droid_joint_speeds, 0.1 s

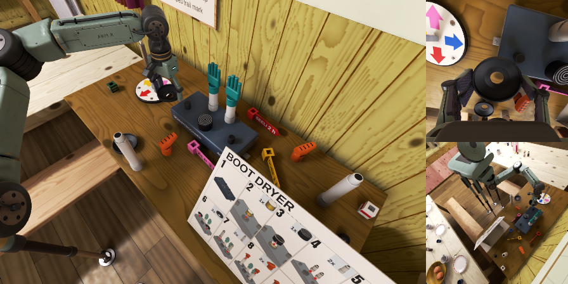R joints -49 110 90 86 -110 -92 -41, 778 39 137, -1 0 -100, 5 -100 0, 90. Torso joints 601. Base. Camera 406 -424 647, 47 32 -82, 59 -81 2

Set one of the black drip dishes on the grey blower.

[0.50, -0.13, 0.10, -0.39, 0.13, -0.02, -0.09, 0.28, 0.001, 0.000, 0.000, 0.00]
